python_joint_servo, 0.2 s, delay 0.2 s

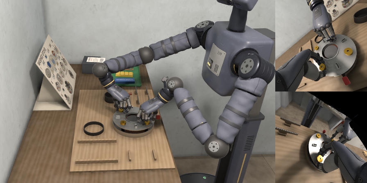R joints 62 17 -60 61 93 -105 -105, 524 -95 927, 0 0 -100, -83 55 0, 24, tips 15 28 124, 23 67 125, 6 67 125, -10 40 66, -21 39 60. L joints 27 17 -55 124 3 -102 54, 427 27 928, 0 -1 -100, -100 8 0, 22, tips 15 -29 125, 24 -65 125, 6 -66 125, -10 -40 66, -21 -39 60. Torso joints 755. Base. Camera 798 1145 1732, -24 -84 -48, -97 24 5
right.servo_j([1.083, 0.304, -1.051, 1.065, 1.619, -1.838, -1.833])
right.gripper.move(0.024)
right.move_thumb(0.015, 0.028, 0.124)
right.move_index(0.023, 0.067, 0.125)
right.move_middle(0.006, 0.067, 0.125)
right.move_ring(-0.010, 0.040, 0.066)
right.move_little(-0.021, 0.039, 0.060)
left.servo_j([0.469, 0.303, -0.954, 2.173, 0.060, -1.777, 0.942])
left.gripper.move(0.022)
left.move_thumb(0.015, -0.029, 0.125)
left.move_index(0.024, -0.065, 0.125)
left.move_middle(0.006, -0.066, 0.125)
left.move_ring(-0.010, -0.040, 0.066)
left.move_little(-0.021, -0.039, 0.060)
torso.move(0.755)
base.move(0.000, 0.000, 0.000)

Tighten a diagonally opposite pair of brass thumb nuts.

right.servo_j([1.041, 0.432, -1.054, 1.228, 1.680, -1.609, -1.501])
right.gripper.move(0.009)
right.move_thumb(0.016, 0.040, 0.122)
right.move_index(0.023, 0.060, 0.124)
right.move_middle(0.006, 0.061, 0.124)
right.move_ring(-0.010, 0.040, 0.063)
right.move_little(-0.021, 0.039, 0.057)
left.servo_j([0.501, 0.412, -0.934, 2.187, 0.286, -1.577, 0.697])
left.gripper.move(0.002)
left.move_thumb(0.016, -0.044, 0.121)
left.move_index(0.023, -0.058, 0.124)
left.move_middle(0.005, -0.059, 0.123)
left.move_ring(-0.010, -0.040, 0.063)
left.move_little(-0.020, -0.039, 0.056)
